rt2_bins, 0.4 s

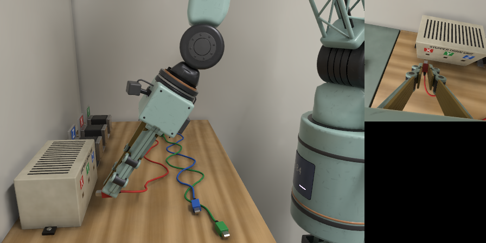R 683 243 78, 54 2 -84, 3 -100 0, 17. Base. Camera 598 881 413, -9 -95 -30, -100 9 0

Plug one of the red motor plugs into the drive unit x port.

0 131 128 126 128 128 123 255 128 128 128
